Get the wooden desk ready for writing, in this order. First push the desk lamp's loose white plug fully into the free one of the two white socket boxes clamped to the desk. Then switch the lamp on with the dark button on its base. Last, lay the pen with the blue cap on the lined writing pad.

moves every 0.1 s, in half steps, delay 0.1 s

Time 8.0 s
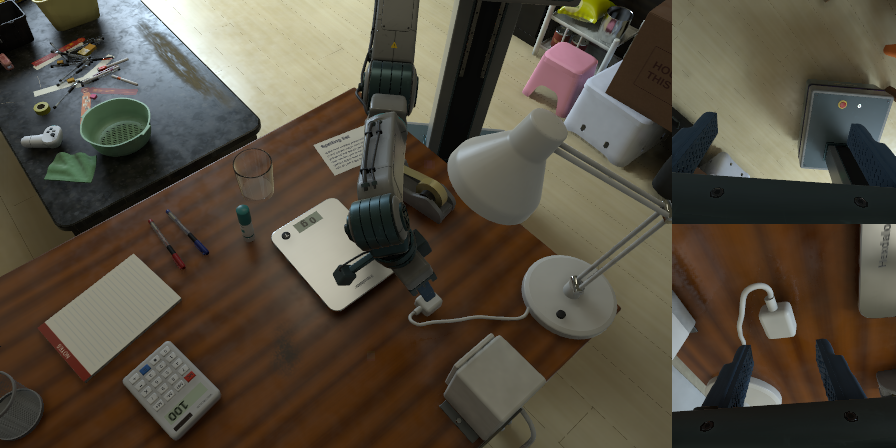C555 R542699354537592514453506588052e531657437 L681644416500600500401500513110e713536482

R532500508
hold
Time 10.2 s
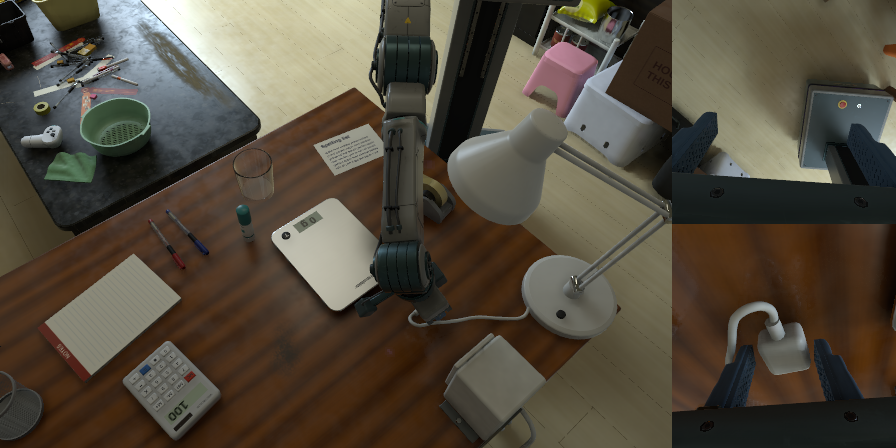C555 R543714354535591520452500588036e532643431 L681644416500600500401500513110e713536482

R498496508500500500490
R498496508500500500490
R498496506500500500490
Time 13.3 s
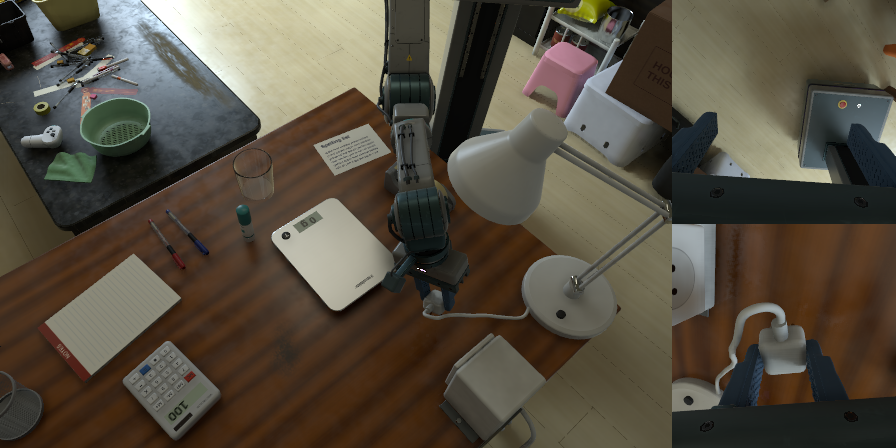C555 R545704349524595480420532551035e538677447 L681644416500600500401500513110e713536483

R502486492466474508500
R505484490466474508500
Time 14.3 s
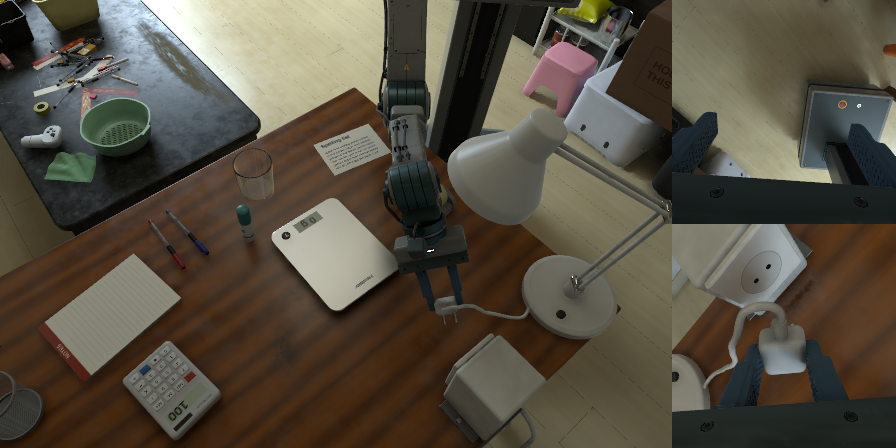C555 R547699344531575442406532491035e539691459 L681644416500600500401500513110e713536483

R504486492466474506500
R504484494464474506500
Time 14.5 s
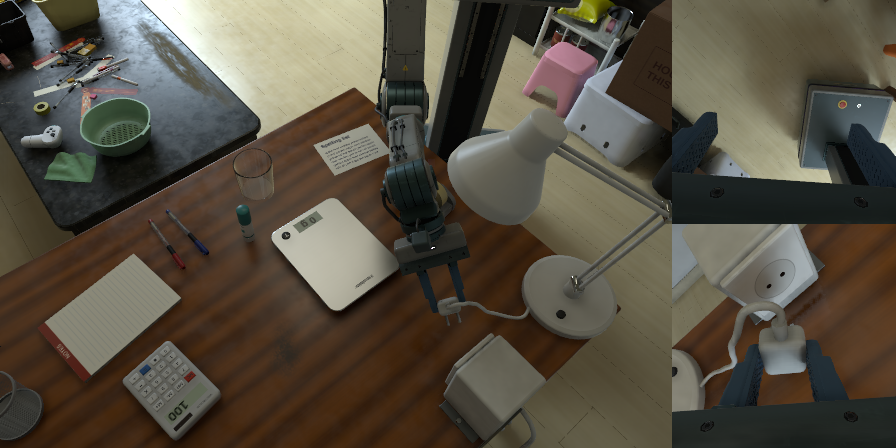C555 R548698343534571438406530483035e538693461 L681644416500600500401500513110e713536483

R504484494464474506500
R504482494464474506500
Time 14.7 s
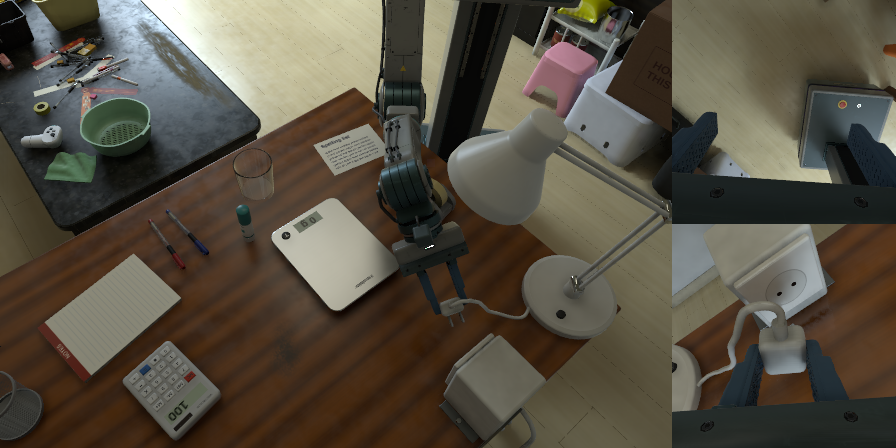C555 R548697343538564434407525472035e537694463 L681644416500600500401500513110e713536483

R504482494466474506500
R504484496466474506500
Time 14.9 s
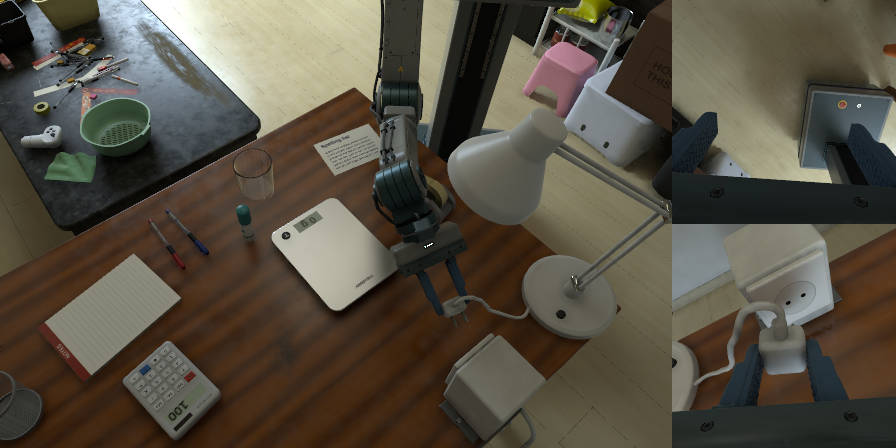C555 R549696342542558430410520462035e536695464 L681644416500600500401500513110e713536483

R504484496466474506500
R504484496466474506500
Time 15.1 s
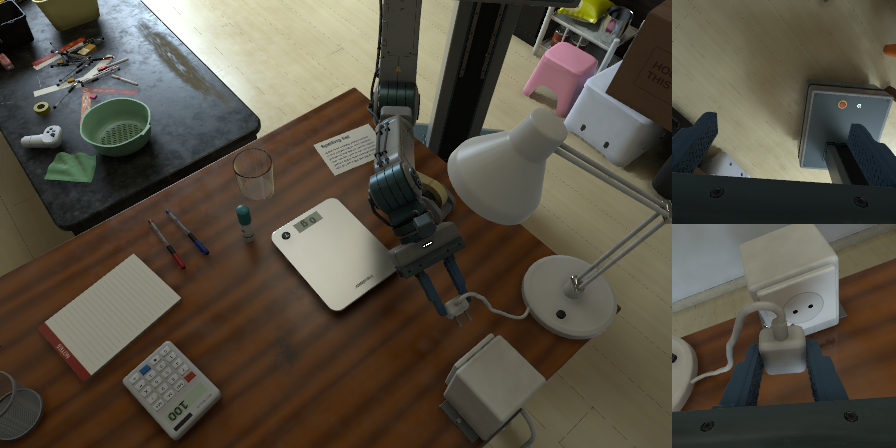C555 R550694341547551428413513452035e534696465 L681644416500600500401500513110e713536483

R504486496468476506500
R502488498474480505500
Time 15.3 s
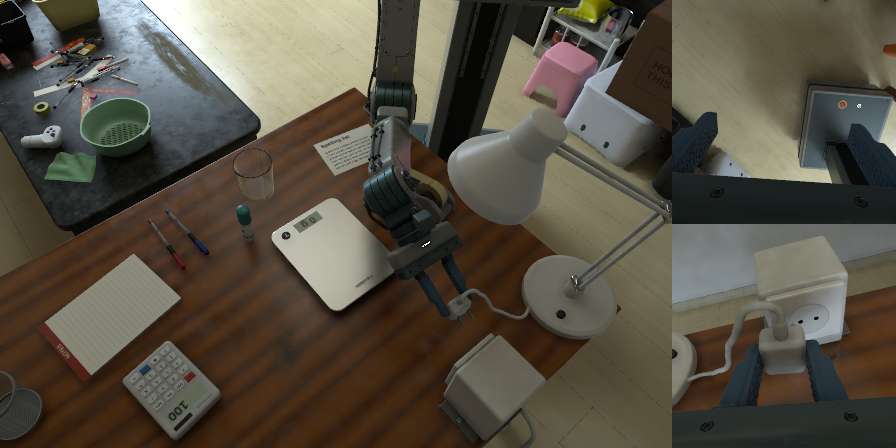C555 R550693340552545427417506445035e533697466 L681644416500600500401500513110e713536483

R500490500482486503500
hold
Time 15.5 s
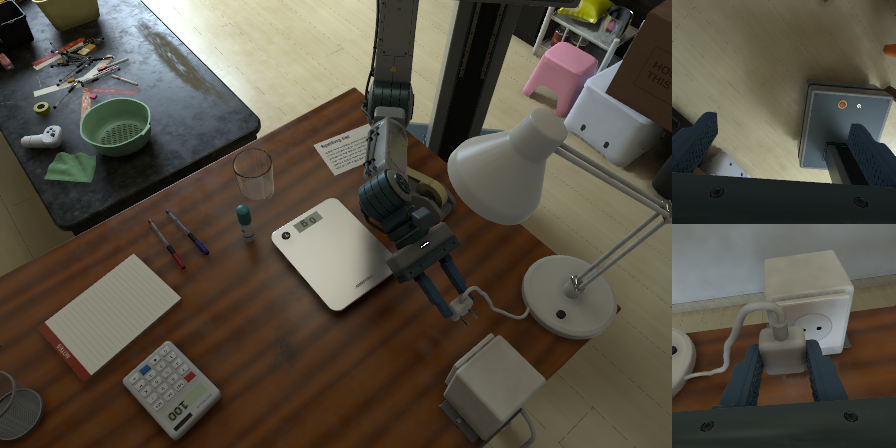C555 R550693340555541427420501440035e532697466 L681644416500600500401500513110e713536483

R500494502496498500500
hold
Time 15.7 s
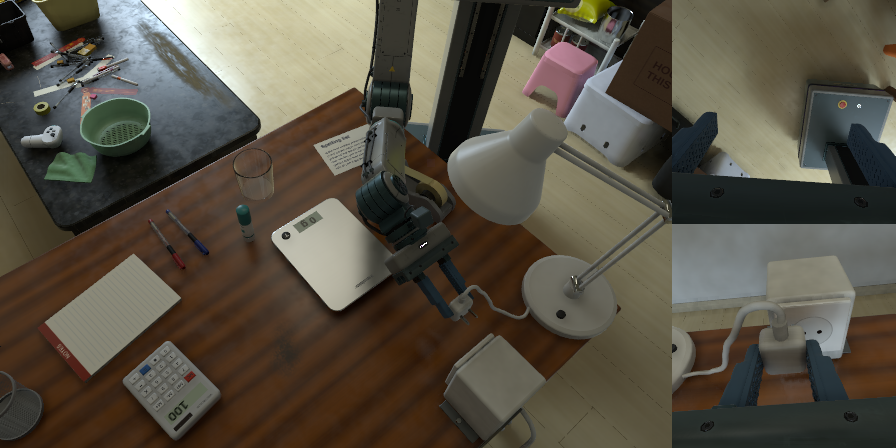C555 R550693340555540427420500439035e532697466 L681644416500600500401500513110e713536483

hold
hold
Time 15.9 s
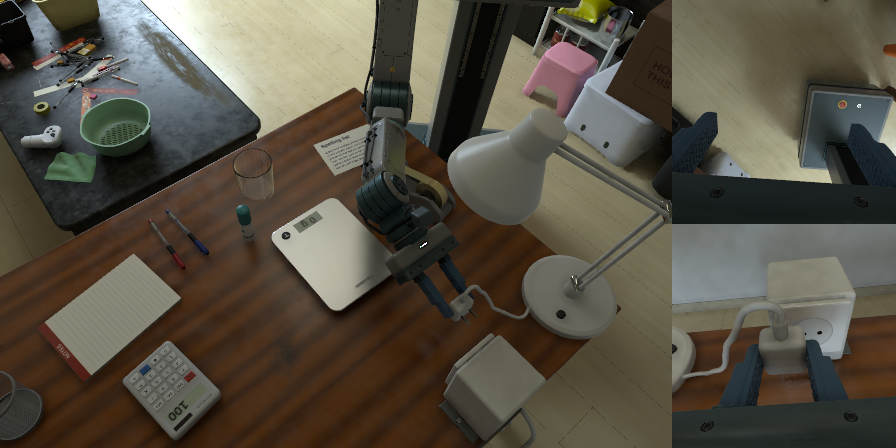C555 R550693340555540427420500440035e532697466 L681644416500600500401500513110e713536483

hold
hold
R496496502
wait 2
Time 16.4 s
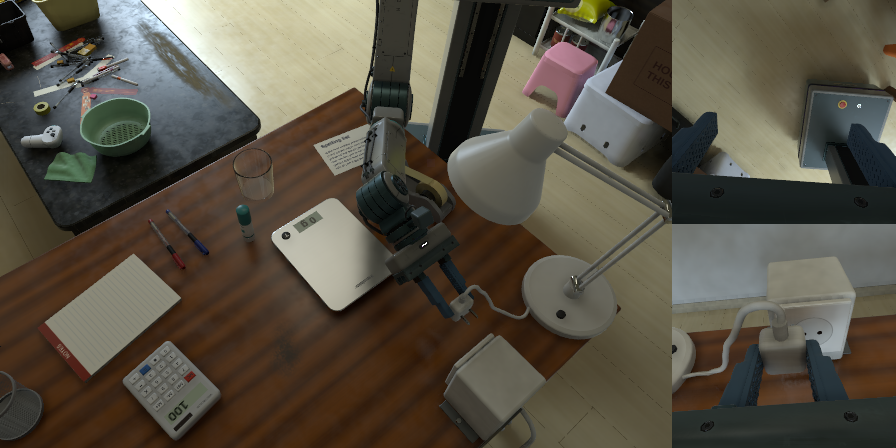C555 R550693340555540427420500440035e531697466 L681644416500600500401500513110e713536483

hold
R494506496
R491516485
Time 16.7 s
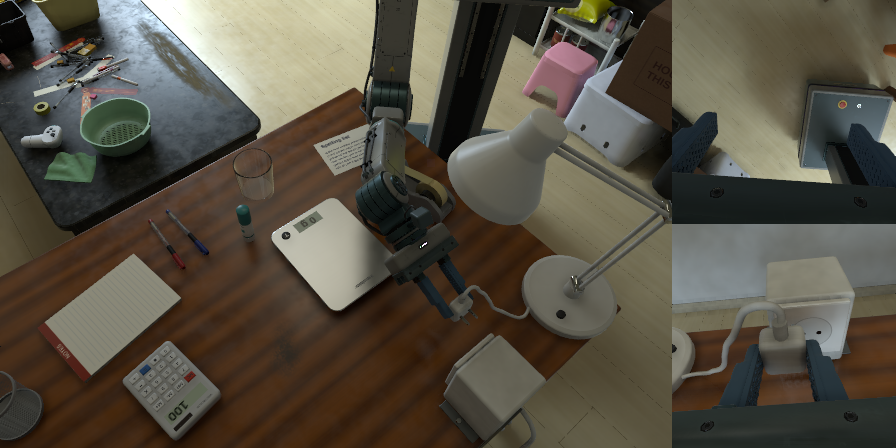C555 R550693340555540427420500440035e531697466 L681644416500600500401500513110e713536483

R487532473498500498500
R486540467
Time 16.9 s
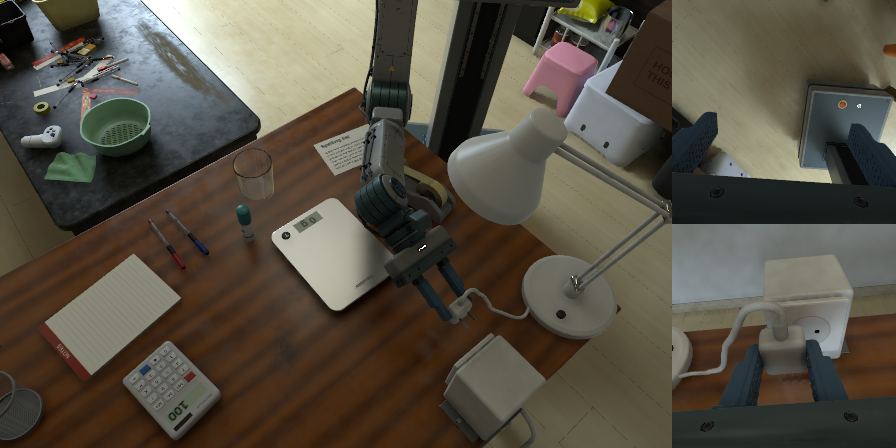C555 R549695338555540427420500440035e531695464 L681644416500600500401500513110e713536483

R486540467498500498500
R490534471
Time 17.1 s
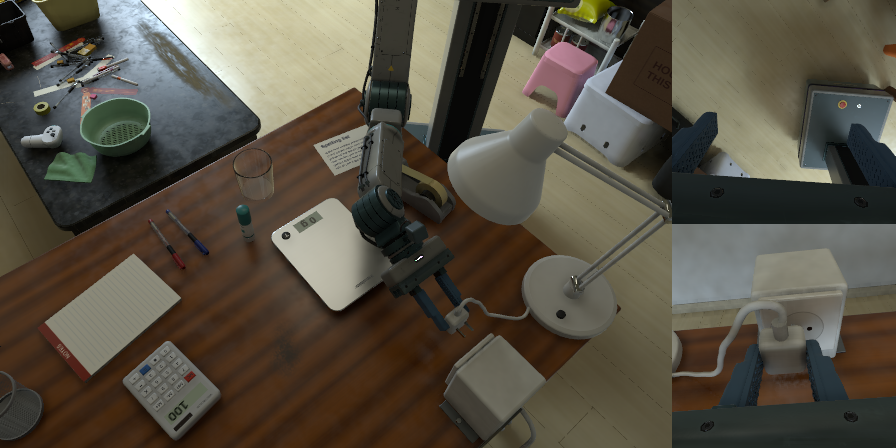C555 R548699335556539427420500439035e530694463 L681644416500600500401500513110e713536482

R495522478
R499512484
